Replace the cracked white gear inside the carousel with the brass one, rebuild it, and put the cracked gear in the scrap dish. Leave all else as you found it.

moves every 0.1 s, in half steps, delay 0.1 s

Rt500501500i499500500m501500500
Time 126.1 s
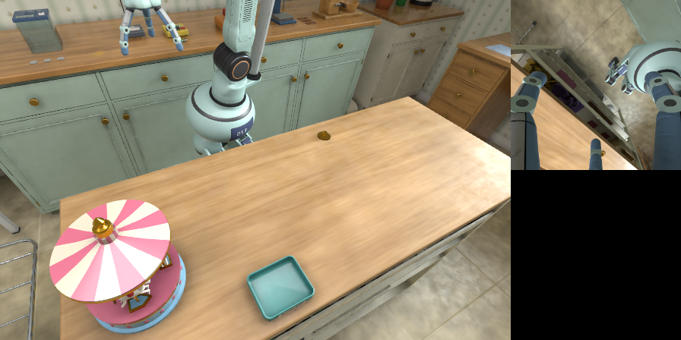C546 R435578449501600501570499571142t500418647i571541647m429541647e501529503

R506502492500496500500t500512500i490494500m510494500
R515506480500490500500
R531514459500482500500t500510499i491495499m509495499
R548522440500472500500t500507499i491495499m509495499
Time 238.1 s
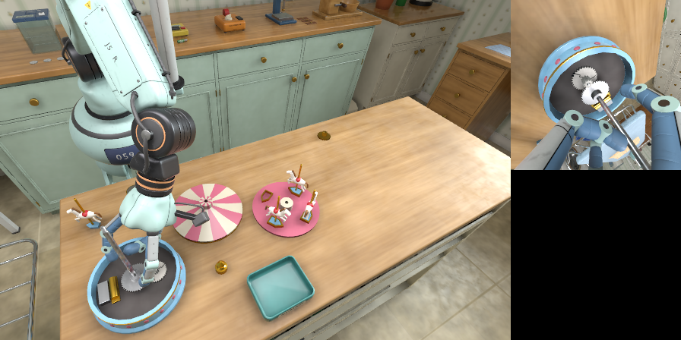C546 R452624310472587458453450428065t500529602i540524647m460523647e428516391

hold
R500502500
R500512500
R500524500
R500536500
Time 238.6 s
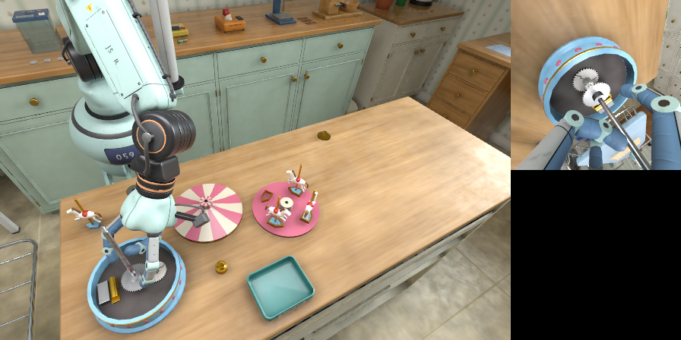C546 R452625310472587458453450427065t500529602i540524647m460523647e428516391

R500540500
R500534500
R500522500
hold
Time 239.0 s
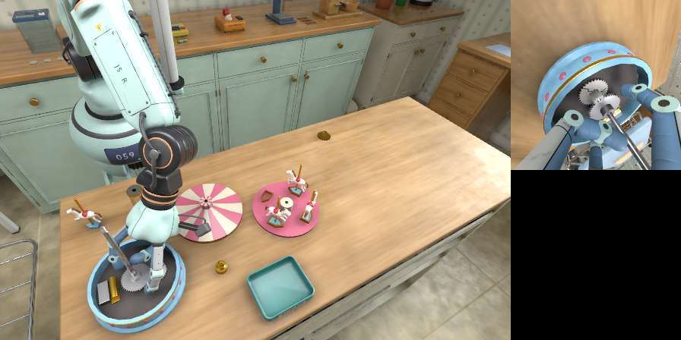C546 R452633310472587458453450428065t500528602i540524647m460523647e430520388

hold
hold
Ri495497500m506497500
Ri497498502m503498502
Ri497498502m503498502
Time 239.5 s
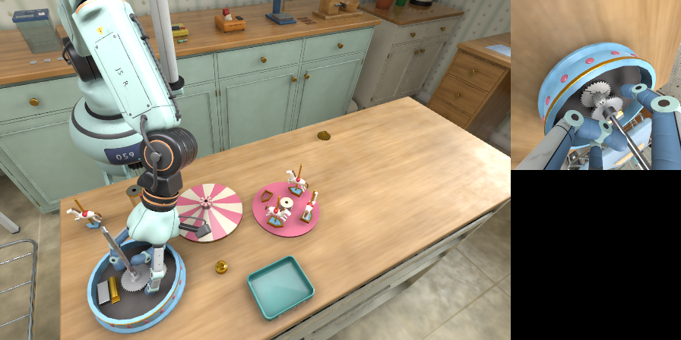C546 R452634310472587458453450428064t500529602i540523647m460523647e430520387

Ri497498501m503498501
Ri496497501m505498501
Ri495497501m505497501
Ri495497501m505497501
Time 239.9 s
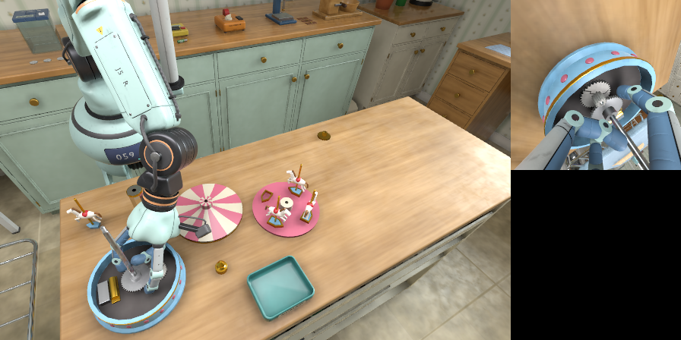C546 R452634310472587458453450428057t500528602i536520649m465520649e430520387

Ri494497500m506497500
Ri493496499m507496499
Ri493496499m508496499
Ri493497499m507497499
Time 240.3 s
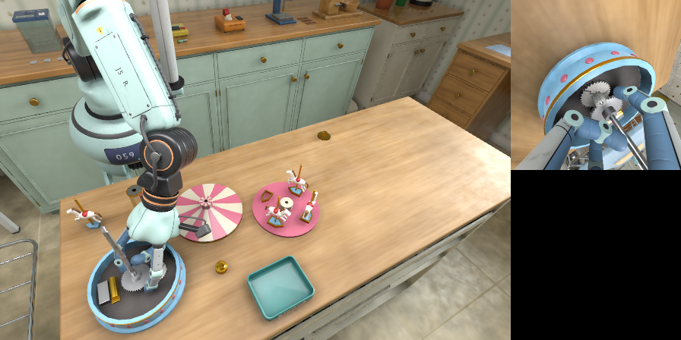C546 R452633310472587458453450428052t500529602i532518650m468517650e430520387

Ri493498499m507498499
hold
R502492501
R502478501
R500458500
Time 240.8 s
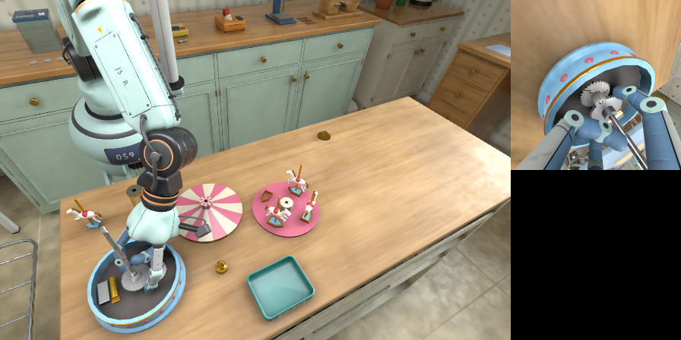C546 R452633310472587458453450428051t500529602i532517650m469517650e430520388

R500438500
R500424500
R501418503
R501418503
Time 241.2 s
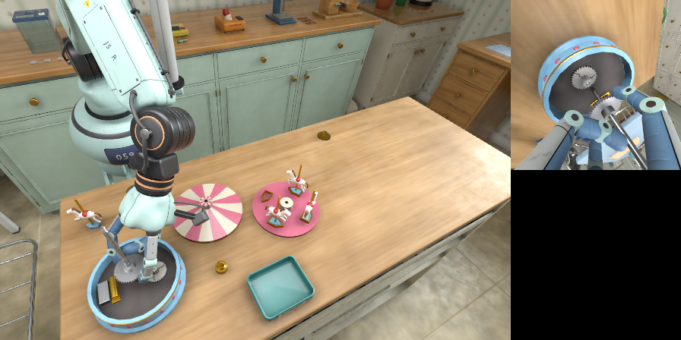C546 R452621310472587458453450427051t500528602i532517650m469517650e427515392

R500418500
R500416500
R500418500
R500418500
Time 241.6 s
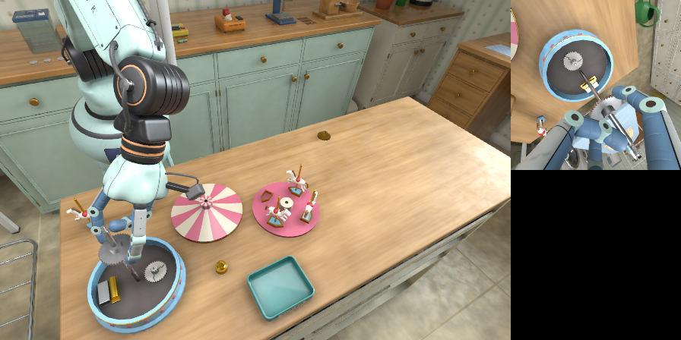C546 R452603310473587458453450427050t500529602i532517650m469516650e422509398

R500424500
R500438500
R500458500
R500480500
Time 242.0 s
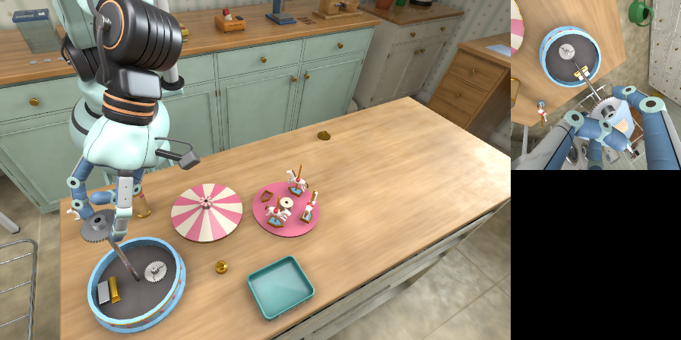C546 R452587310473587458453450427050t500528602i532516650m469516650e419505403

hold
hold
R500500500
R502498501
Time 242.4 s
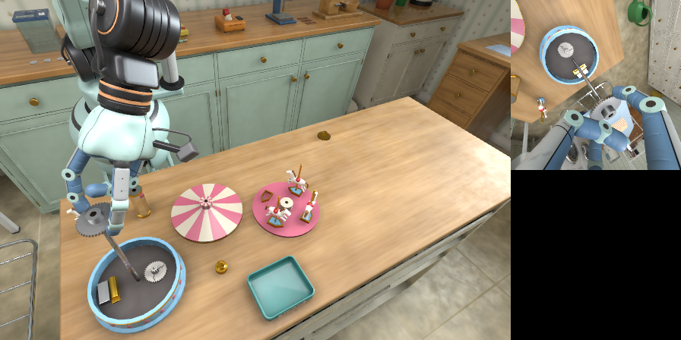C546 R452584310472587459453450427050t500529602i532516650m469516650e419505403

R504492506
R507490514500496500500
R518504534500490500500
R532522556500486500500
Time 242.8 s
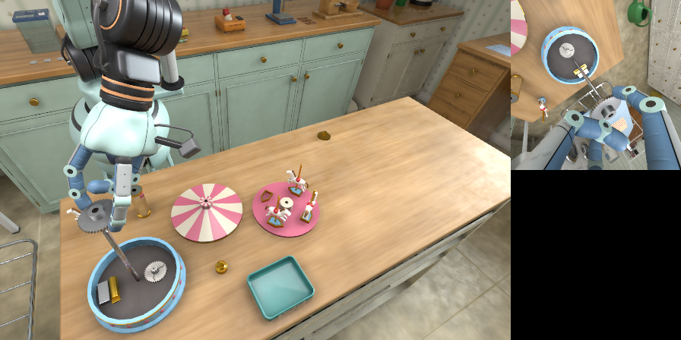C546 R453583312473587458453450427050t500529602i532516650m469516650e419504404

R542536569500482500500
R545544576501480498500
R546548579501480498500
R546548579500480500500
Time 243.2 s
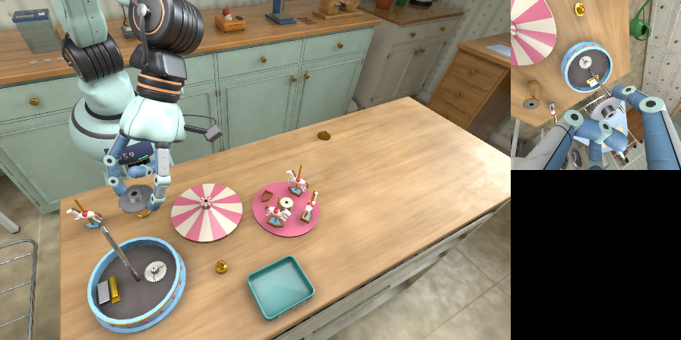C546 R461590326479587455463450422050t500529602i532516650m469516650e418502410

R547548577500480500500
R547548577500480500500
R546548579500480500500
R546548579500480500500
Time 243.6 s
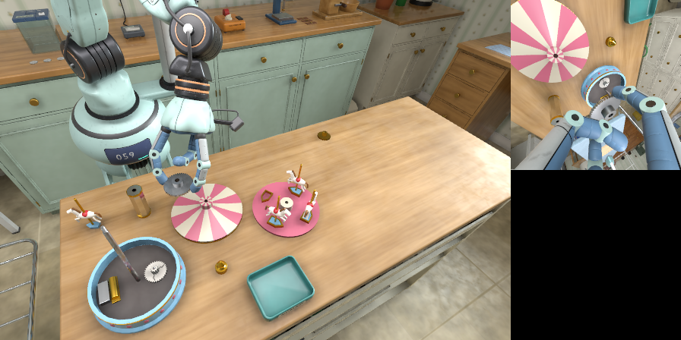C546 R472601343486586451476449417050t500529602i532516650m469516650e420501414

R546548579500478500500
R547550577498478499500
R545548576497480501500
R546548579497480501500
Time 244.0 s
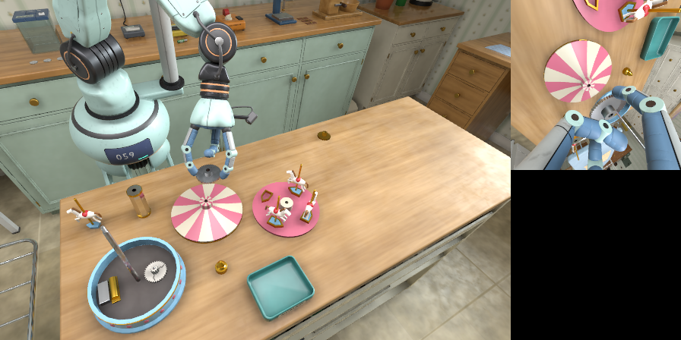C546 R482611360493585448489448415050t500528602i532516650m469516650e425502417

R547548577497480501500
R543552576497480501500
R537558564497484501500
R530564550497488501500
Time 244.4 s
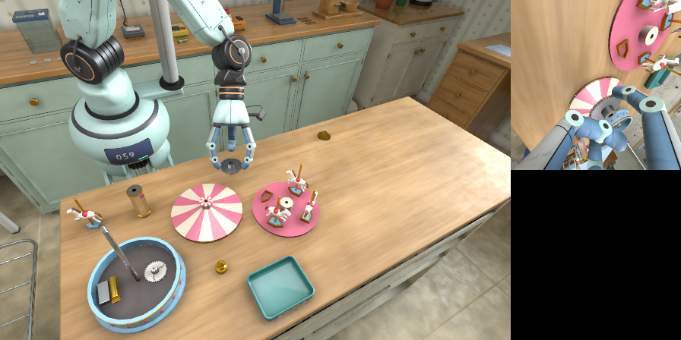C546 R493622376500584445503445416050t500529602i532516650m469516650e435505419

R517562527500492500500
R505554509
R498536499
R498520499500500500500
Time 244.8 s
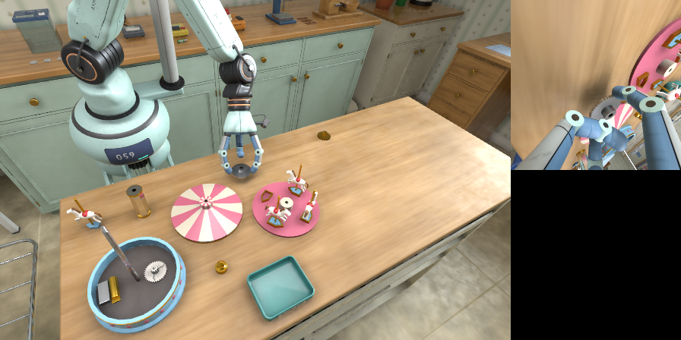C546 R497635383503583444508444417050t500528602i532516650m469516650e445512420

R500508500
hold
hold
hold
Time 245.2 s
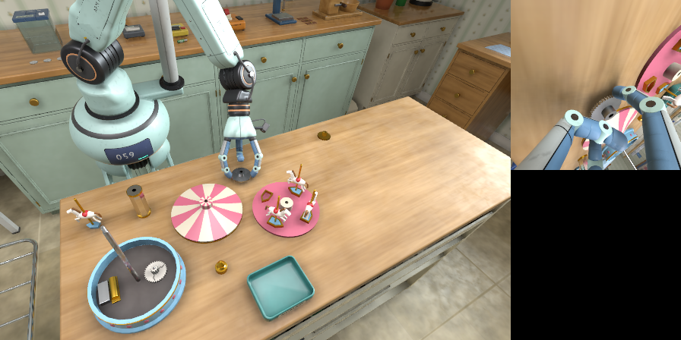C546 R497638383503583444508444417050t500529602i532516650m469516650e447513419

Ri507504500m493504500
hold
Ri508505501m492505501
Ri505504499m495503499
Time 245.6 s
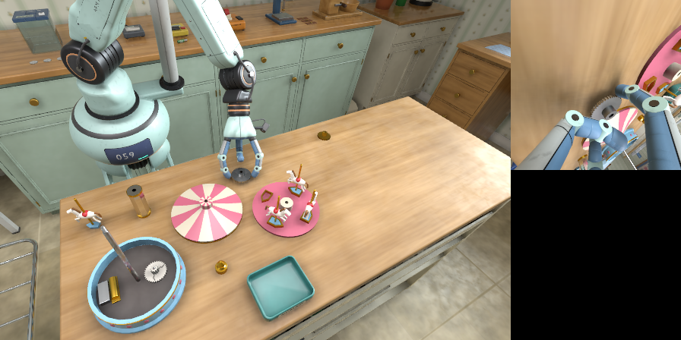C546 R497638383503583444508444417058t500529602i537519650m464519650e447513419

Rm497503498
Ri503503498m497503498
Rm497503498
Ri501502498m499502498
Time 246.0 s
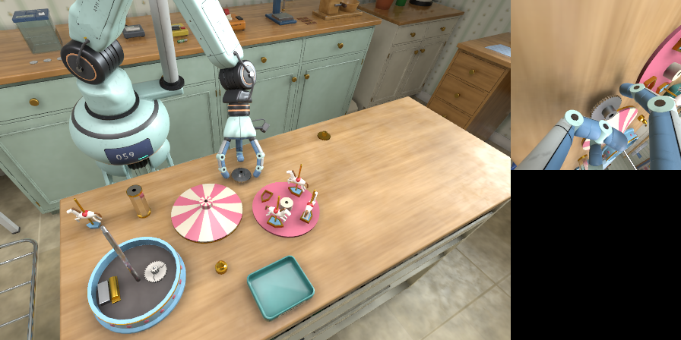C546 R497638383503583444508444417065t500528602i541523649m460523649e447513419

hold
Ri499500499m501500499
Ri499499499
hold
R500498500
R499484497
R493468490503504499500
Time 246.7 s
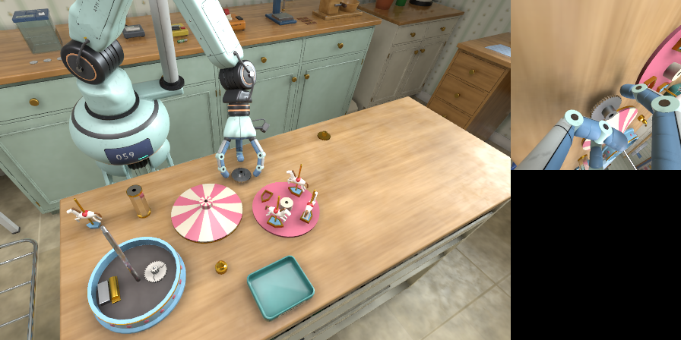C546 R497638383503583444508444417065t500529602i540523647m460523647e447513419

R481458463506512496500
R467456435510518493500
R455464413514524493500
R450474404514528493500
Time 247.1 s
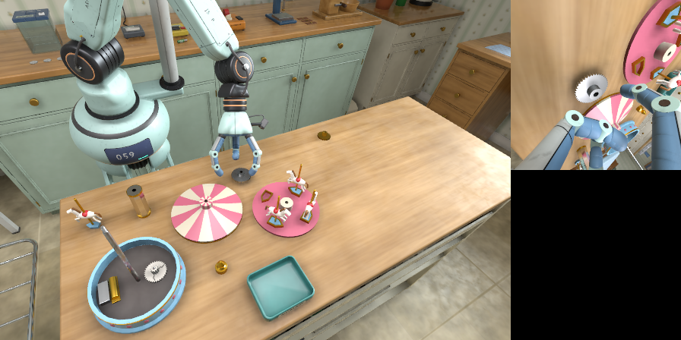C546 R493630376501585448500448415065t500529602i540523646m460523647e439508417

R451480402514530493500
R449480401513532495500
R450478400513532495500
R449478401512530497500
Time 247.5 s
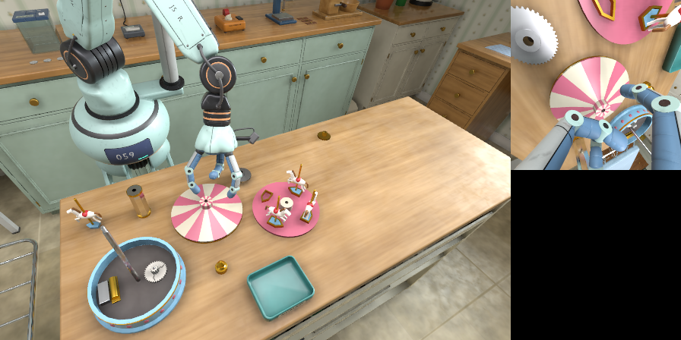C546 R482625355495591458478458412065t500528602i540523646m460523647e430506410

R449480401512530497500
R449480401510532498500
R449480401509532500500
R449482401509532500500
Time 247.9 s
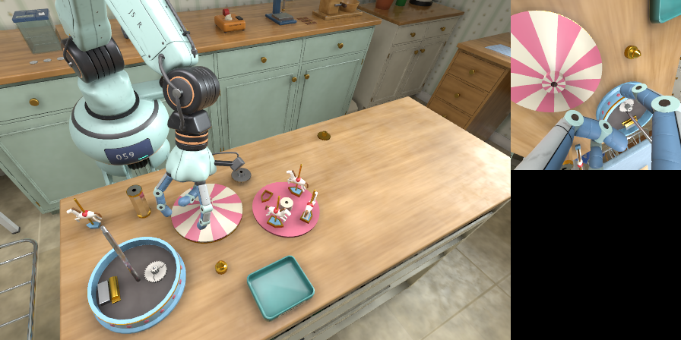C546 R471621334490595469457468416065t500529602i540523646m460523647e427509401

R454492410509530500500
R460504421508526501500
R474518449504516502500
R488526477501508503500
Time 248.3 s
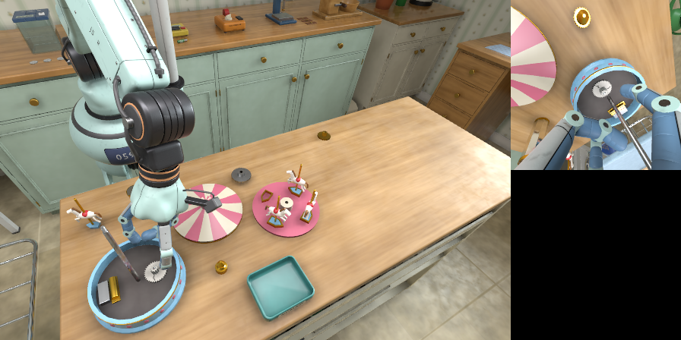C546 R460619315484597480439474425065t500528602i540523646m460523647e426516390

R496518494
hold
R499500502498500499500
hold
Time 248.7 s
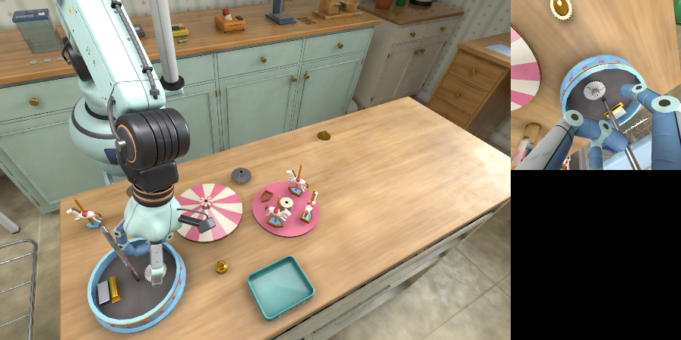C546 R459623312482597481436474427065t500529602i540523646m460523647e427519387

hold
Ri494497500m506496500
Ri496498501m504497501
Ri496498501m504497501
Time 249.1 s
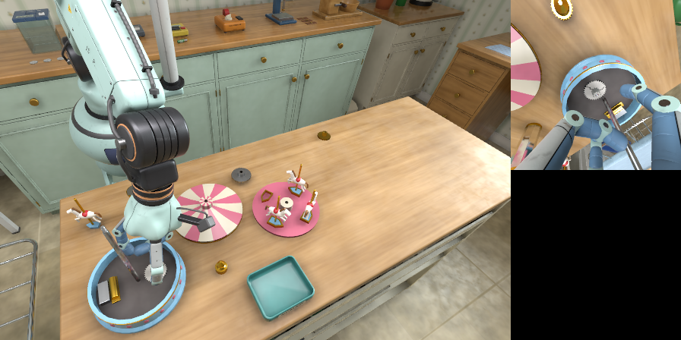C546 R459623312483597481436474428064t500529602i540523646m461523647e427519387

Ri496498501m504497501
Ri495497500m505497500
Ri495497500m506497500
Ri495497500m506497500
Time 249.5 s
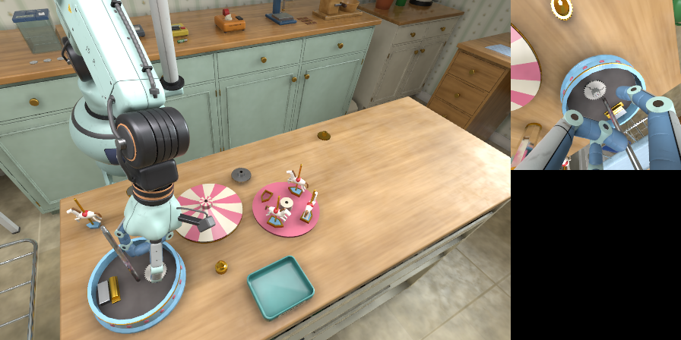C546 R459623312483597480436474428055t500529602i534520647m466519648e427519387

Ri495497500m506497500
Ri495497500m506497500
Ri495497500m506497499
Ri495497500m506497499
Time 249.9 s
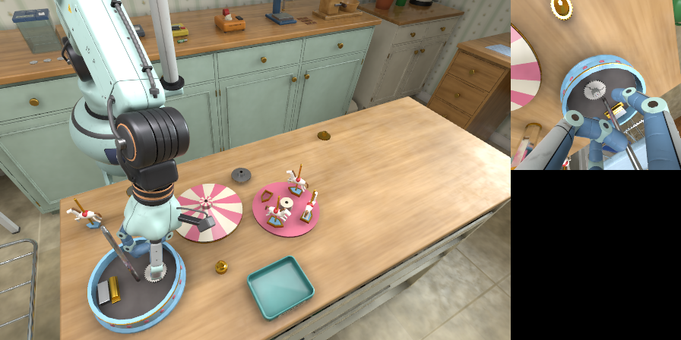C546 R459623312483597480436474428046t500529602i528516647m473516648e427519387

Ri494497499m505497499
R501502498i495497499
R501510498i496498499
R501520498m501499500
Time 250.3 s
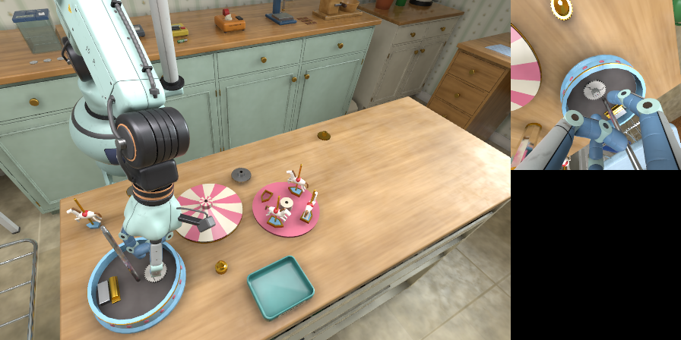C546 R459623312483597480436474428036t500528602i522513647m479512647e427519387

R501530498
R500534500i499499500
R500528500
R500518500
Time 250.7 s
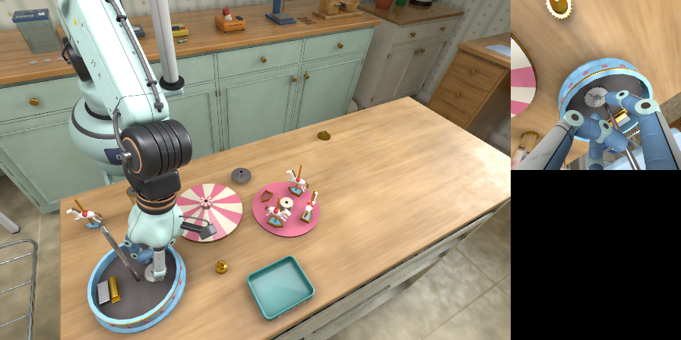C546 R459629312482597481436474427034t500529602i520512646m480512647e429521385

hold
R500502500
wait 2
Ri497498500m503498500
Ri497498501m503498501
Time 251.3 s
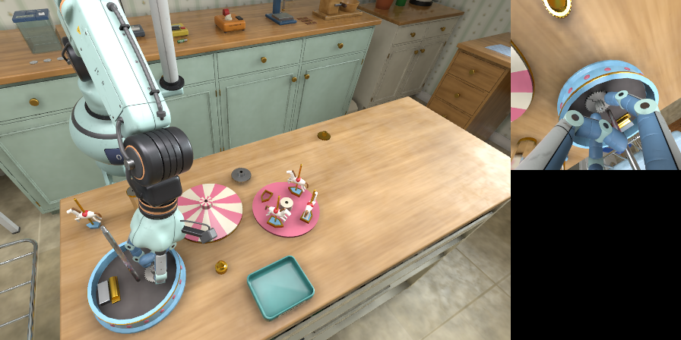C546 R459631312483597480436474428034t500529602i520511646m480512647e429522384

Ri497498500m503498500
Ri497498500m503498500
Ri497498500m504498500
Ri497498500
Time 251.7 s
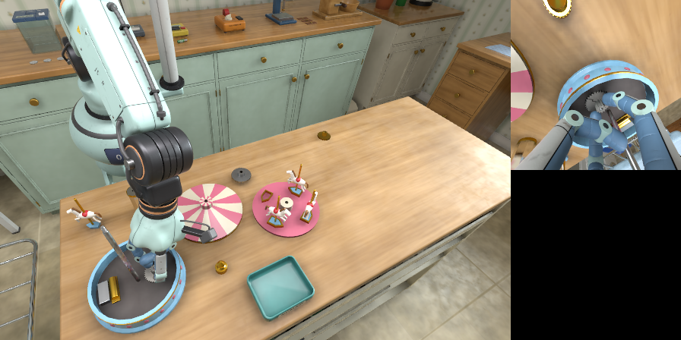C546 R459631312483597480436474428029t500528602i516509647m483510647e429522384

Ri496498500m504498500
Ri496498499m505497499
Ri495498499m505497499
Ri495498499m505497498
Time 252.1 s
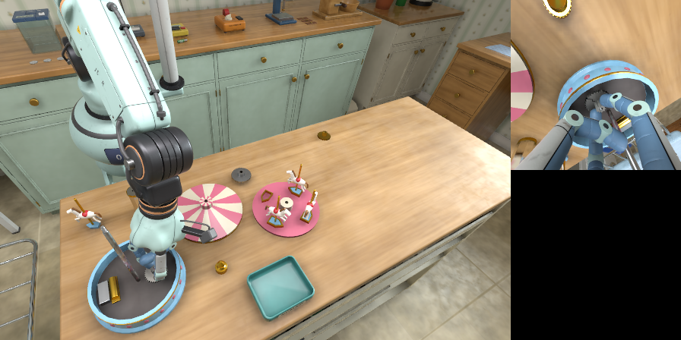C546 R459631312483597480436474428023t500529602i513507647m487507647e429522384

Rm506498498
hold
Rt500500499
R502494501
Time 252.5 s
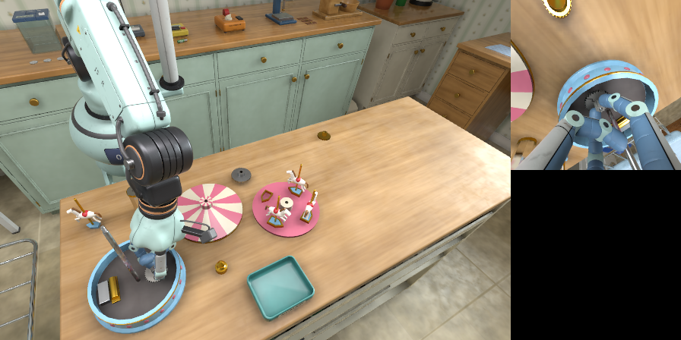C546 R459631312483596480436474428021t500528602i512506647m488506647e429522384

R502486501
R500474500
R500468500
R500470500
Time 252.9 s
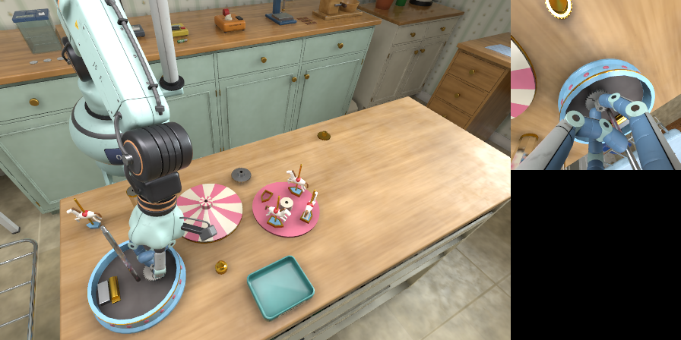C546 R459628312483597481436474428021t500528601i512506648m488506648e428521385

R500476500
R500488500502498501500
hold
hold
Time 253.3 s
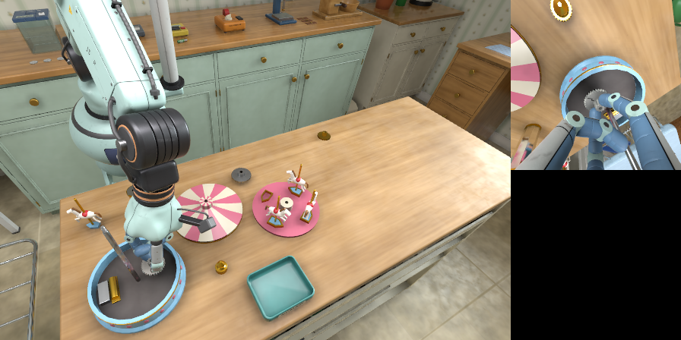C546 R459623312483597480436474427021t500529601i513506648m488506647e427519387

R507490503501496498500
R516482507501490498500
R532486516501480498500
R549494523503470499500
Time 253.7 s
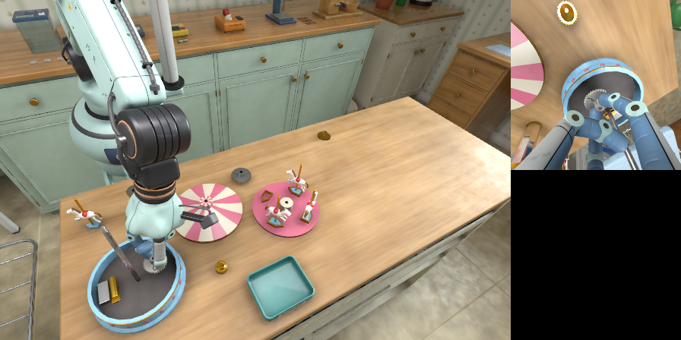C546 R461621312484597481439475425021t500528601i513506648m488506647e427518388

R557500525503464499500
R557504525502464496500
R556506527502464496500
R554506526501464498500
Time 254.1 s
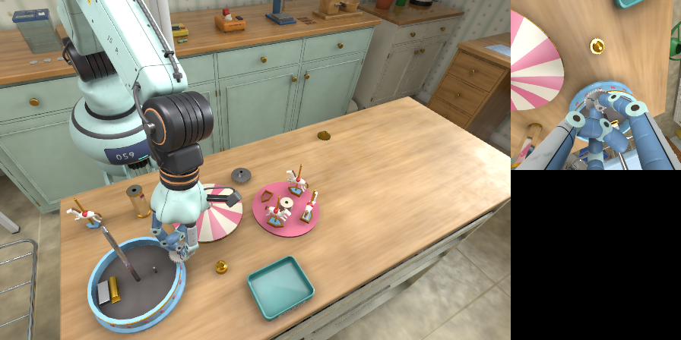C546 R472621318491597479460477411021t500529601i513506648m488506647e430518390

R555506524499464497500
R557506525499464497500
R556506527499464497500
R556506527499464497500
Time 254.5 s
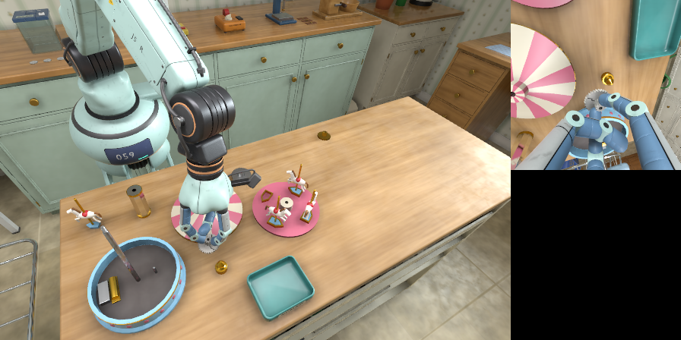C546 R485622323498597477485477404021t500529601i513506648m488506647e433518392

R555506524496464498500
R555510524496464498500
R551522524496468498500
R543536521496472498500
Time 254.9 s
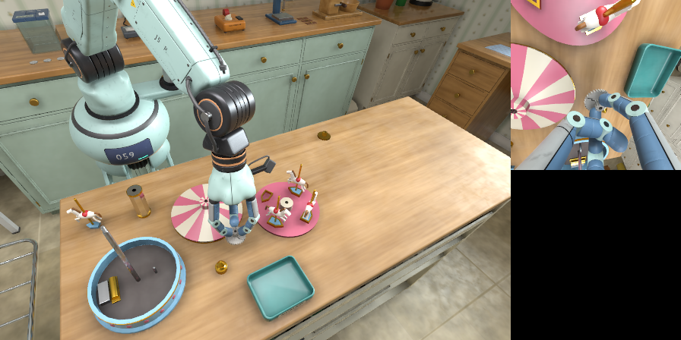C546 R495623328504597476508475403021t500528601i513506648m488506647e437519394

R526546511498484499500
R509548504498494499500
R500538500
R498522499
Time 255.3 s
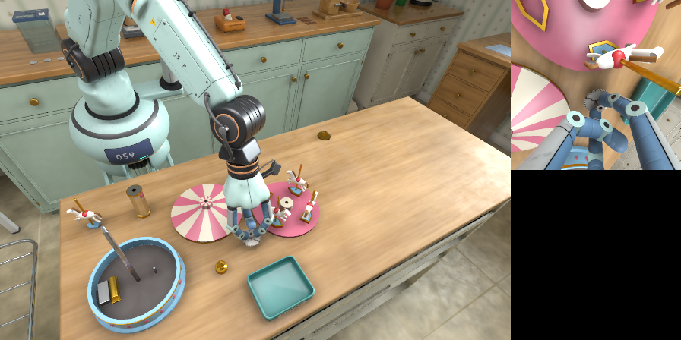C546 R503633331509596475524473407021t500529601i513506648m488506647e442523393

R498510499
R500504500
hold
hold
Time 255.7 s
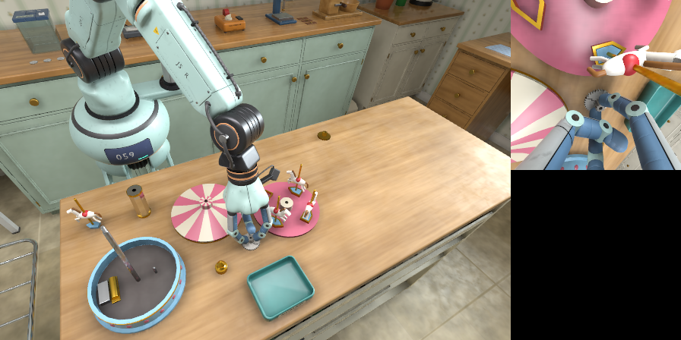C546 R503636331509596475524473407021t500528601i513506648m488506647e443525392

Rt500499500i503502500m497502500
hold
Ri503502500m497502500
Rt500499499i503502500m497502500
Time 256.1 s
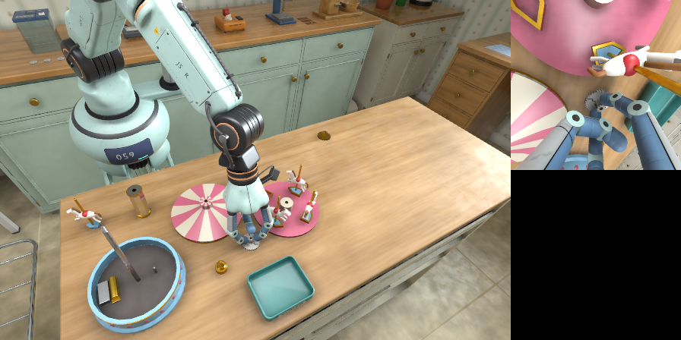C546 R503636331509596475524473407024t500528601i515507648m486507647e443525392

Rt500500498i503502500m497502500
Ri503503499m497502499
Ri503503499m497502499
Rt500500501m497502500
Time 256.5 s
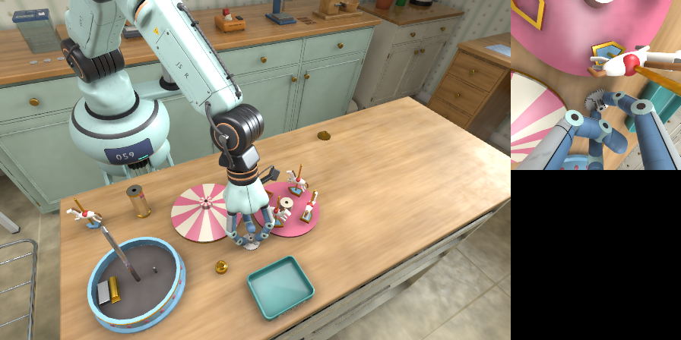C546 R503636331509596475524473407029t500527599i518510647m483509647e443525392

Rt500500502m498502500
Rt500501502
Rt500501502
hold
R500496500
R500484500
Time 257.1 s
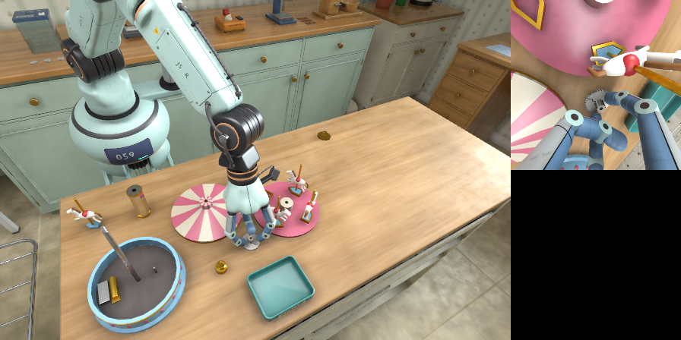C546 R503636331509596475524473407033t500529602i520511647m481511647e443525392

R500466500
R500438500
R499414502
R504402506
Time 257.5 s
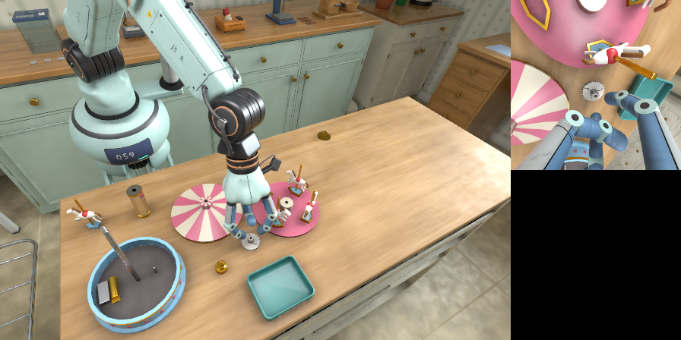C546 R503626331510596474524473407033t500529602i520511647m481511647e440521394

R510406513
R523428536502498501500
R538454558
R550480574499496502500
